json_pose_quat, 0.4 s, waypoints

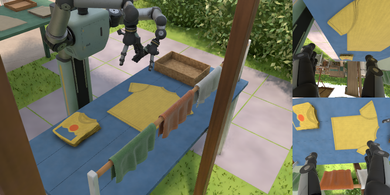R 528 -103 1181, 0 0 -100, 0 100 0, 126, tips 0 -75 145, 23 74 147, 0 74 147, -23 74 147. L 388 181 957, -13 -64 -76, 98 -18 -2, 126, tips 0 76 145, 23 -74 147, 0 -74 147, -23 -74 147. Base. Camera 1370 -1085 1908, -47 64 -61, 79 61 3
{"right": {"position": [0.528, -0.103, 1.181], "rotation": [0.001, 0.000, -1.000, 0.001], "gripper": 0.126, "thumb": [0.000, -0.075, 0.145], "index": [0.023, 0.074, 0.147], "middle": [0.000, 0.074, 0.147], "ring": [-0.023, 0.074, 0.147]}, "left": {"position": [0.388, 0.181, 0.957], "rotation": [0.217, 0.717, 0.604, -0.271], "gripper": 0.126, "thumb": [0.000, 0.076, 0.145], "index": [0.023, -0.074, 0.147], "middle": [0.000, -0.074, 0.147], "ring": [-0.023, -0.074, 0.147]}, "base": [0.000, 0.000, 0.000]}

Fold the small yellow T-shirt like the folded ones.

{"right": {"position": [0.528, -0.103, 1.180], "rotation": [0.001, 0.000, -1.000, 0.000]}, "left": {"position": [0.351, 0.099, 0.939], "rotation": [0.081, 0.736, 0.643, -0.193]}}
